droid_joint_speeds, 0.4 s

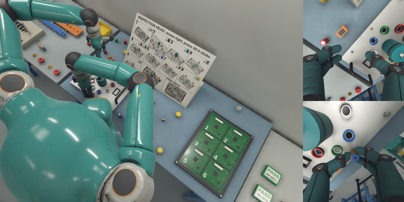R joints 99 -9 -80 77 89 -84 -120, 233 222 41, -4 -4 -100, -70 -71 6, 5, tips 0 -12 144, 12 11 146, -12 10 146. L joints 85 80 -81 113 -84 77 -90, 409 293 100, 0 0 -100, -78 -63 0, 49, tips 0 33 145, 12 -32 147, -12 -32 147. Torso joints 486. Base. Camera 36 -278 897, 36 24 -90, 59 -81 2

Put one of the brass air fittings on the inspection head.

[-0.02, 0.09, -0.01, 0.15, -0.05, 0.10, 2.17, 1.00, 0.000, -0.002, 0.003, 0.000, -0.003, 0.000, 0.000, 0.000, 0.000, 0.01, 0.00, 0.00, 0.00, 0.00, 0.00, 0.00, 0.61, 0.000, 0.000, 0.000, 0.000, 0.000, 0.000, 0.000, 0.000, 0.000, -0.001, 0.000, 0.000, 0.000]
